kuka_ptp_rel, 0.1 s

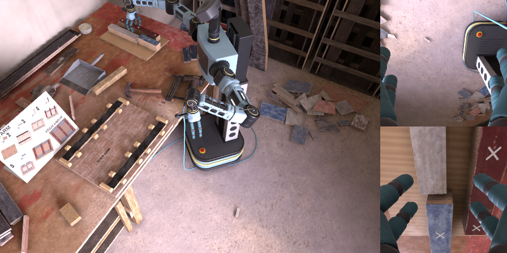R joints 90 77 -88 51 89 -91 116, 419 -657 923, 0 0 -100, -78 -62 0, 65, tips 19 -41 131, 19 40 131, -19 41 131, -19 -41 131. L joints -63 79 90 123 101 -115 115, 310 421 1043, 0 0 -100, 0 -100 0, 112, tips 19 66 131, 19 -66 131, -19 -66 131, -19 66 131. Torso joints 651. Base. Camera 604 1352 2382, -17 -56 -81, -95 30 -1

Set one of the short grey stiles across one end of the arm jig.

R: PTP_REL {A1 -0.34, A2 -0.75, A3 -0.01, A4 -0.96, A5 -0.08, A6 1.21, A7 -0.21}
